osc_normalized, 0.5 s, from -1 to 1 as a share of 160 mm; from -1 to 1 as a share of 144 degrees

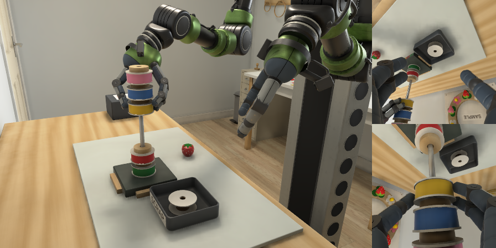R 629 125 203, 26 61 -75, -92 39 0, 50, tips 0 -34 145, 12 34 147, -12 33 147. L 502 352 216, 33 -29 -90, 65 76 0, 76, tips 0 47 145, 12 -46 147, -12 -46 147. Base. Camera 808 758 388, -39 -85 -34, -91 42 0

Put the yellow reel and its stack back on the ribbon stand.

[-0.002, -0.003, -0.292, 0.000, 0.000, 0.000, 0.44, 0.000, 0.000, 0.000, 0.000, 0.000, 0.000, 0.000, 0.000, 0.000, 0.000, 0.000, 0.000, 0.000, 0.000, 0.000, -0.20, 0.000, 0.000, 0.000, 0.000, 0.000, 0.000, 0.000, 0.000, 0.000, 0.000, 0.000, 0.000]
